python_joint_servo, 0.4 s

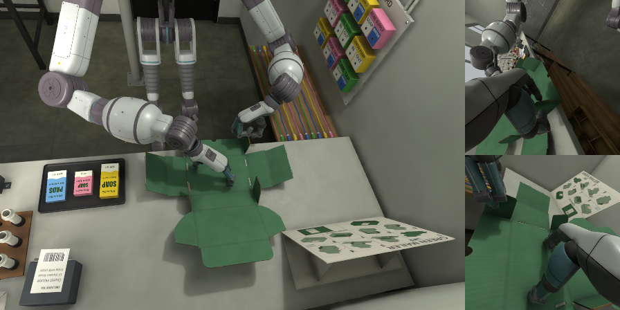R joints 65 24 -61 98 50 -62 1, 671 103 20, 2 2 -100, 51 86 3, 119, tips 22 -12 151, 30 129 154, 6 131 154. L joints 19 41 -2 122 71 -76 -74, 550 260 52, 43 -2 -90, 2 100 -1, 13, tips 24 -35 133, 26 -82 135, 9 -54 93. Torso joints 509. Base. Camera 1132 -73 1005, -46 23 -86, 19 97 16
right.servo_j([1.134, 0.415, -1.071, 1.707, 0.879, -1.086, 0.014])
right.gripper.move(0.119)
right.move_thumb(0.022, -0.012, 0.151)
right.move_index(0.030, 0.129, 0.154)
right.move_middle(0.006, 0.131, 0.154)
left.servo_j([0.331, 0.718, -0.043, 2.125, 1.247, -1.321, -1.290])
left.gripper.move(0.013)
left.move_thumb(0.024, -0.035, 0.133)
left.move_index(0.026, -0.082, 0.135)
left.move_middle(0.009, -0.054, 0.093)
torso.move(0.509)
base.move(0.000, 0.000, 0.000)

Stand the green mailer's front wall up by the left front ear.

right.servo_j([1.131, 0.406, -1.079, 1.685, 0.872, -1.095, 0.023])
right.move_thumb(0.026, -0.009, 0.152)
right.move_middle(0.004, 0.132, 0.155)
left.servo_j([0.327, 0.719, -0.039, 2.130, 1.242, -1.318, -1.282])
left.gripper.move(0.006)
left.move_thumb(0.024, -0.040, 0.133)
left.move_index(0.026, -0.077, 0.135)
torso.move(0.508)
